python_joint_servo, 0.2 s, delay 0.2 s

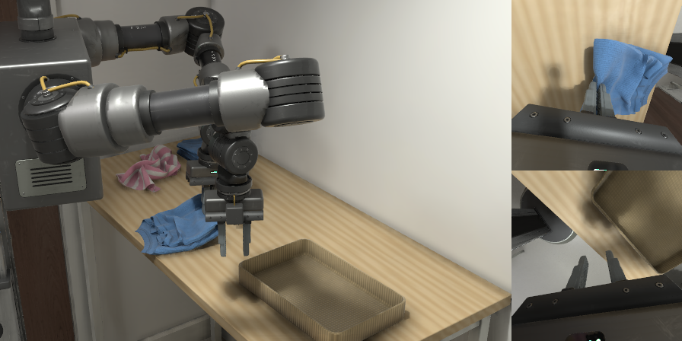R joints 105 28 -118 136 -66 -6 116, 373 -206 142, 0 0 -100, 97 -22 0, 34. L joints 91 17 -116 116 -66 -5 99, 395 130 63, -10 -1 -100, -99 -4 10, 4. Torso joints 786. Base. Camera 59 -1417 867, 26 88 -41, 96 -28 0
right.servo_j([1.824, 0.493, -2.063, 2.375, -1.155, -0.100, 2.030])
right.gripper.move(0.034)
left.servo_j([1.586, 0.295, -2.020, 2.026, -1.143, -0.081, 1.727])
left.gripper.move(0.004)
torso.move(0.786)
base.move(0.000, 0.000, 0.000)

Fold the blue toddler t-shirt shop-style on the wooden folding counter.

left.servo_j([1.637, 0.311, -1.980, 2.064, -1.169, 0.001, 1.752])
left.gripper.move(0.000)
